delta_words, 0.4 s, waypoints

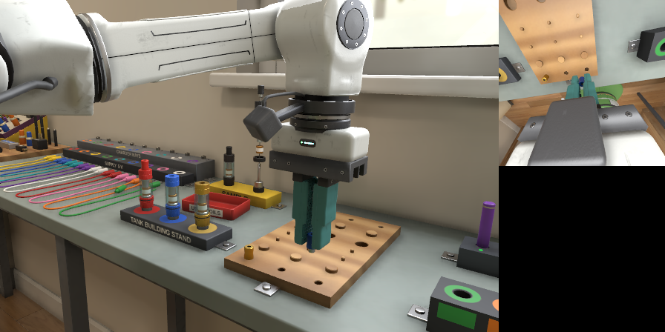R 75 174 416, -1 100 0, 80 0 -59, 11. Base. Camera 246, 0 23 97, 100 -2 0

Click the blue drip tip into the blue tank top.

R left 106 up 53 away 99 tipaway 0 close 4 B500500500
